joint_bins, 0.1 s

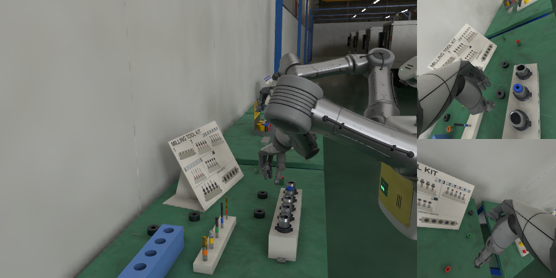R joints 46 132 -43 122 89 -66 71, 432 -624 330, 0 0 -100, 66 -75 -1, 104, tips 9 -10 133, 25 112 135, 7 113 135, -11 113 131. L joints 114 28 -97 124 56 -43 81, 445 -200 174, 3 -2 -100, -49 87 -4, 35, tips 14 -25 134, 25 -77 135, 7 -76 135, -11 -43 71. Torso joints 682. Base. Camera 553 1002 627, 9 -96 -25, -100 -9 -2

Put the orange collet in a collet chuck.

128 128 128 128 128 128 128 255 128 128 128 128 128 128 128 128 128 128 128 128 127 132 125 121 134 131 120 87 128 128 128 128 128 128 128 128 128 128 128 128 128 128 128 128
